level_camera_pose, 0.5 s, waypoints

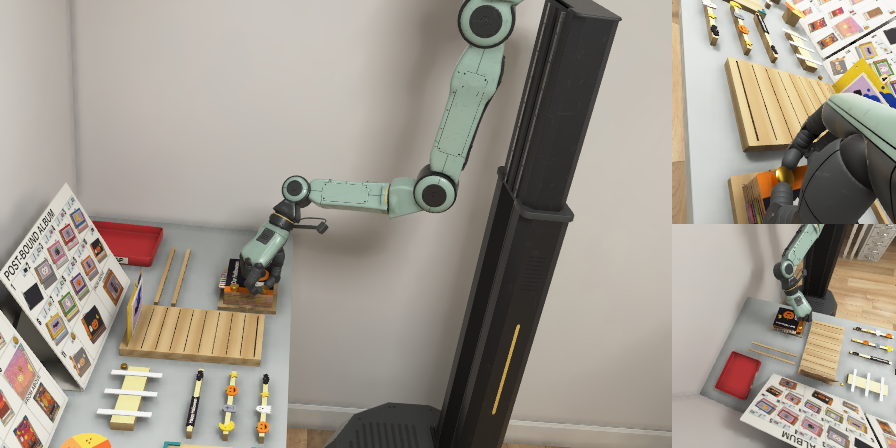R -58 1020 1581, 0 100 -3, -63 -2 -78, 7, tips 22 37 129, 24 72 130, 8 54 76, -14 51 67. Base. Camera 1071, 6 46 89, 99 -12 0
R485755645500600497437498422007t500500500i500500500m500500500r500500500 B500500500

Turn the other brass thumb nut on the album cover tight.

R486755646498600499405498467000t501504498i501495498m500500501
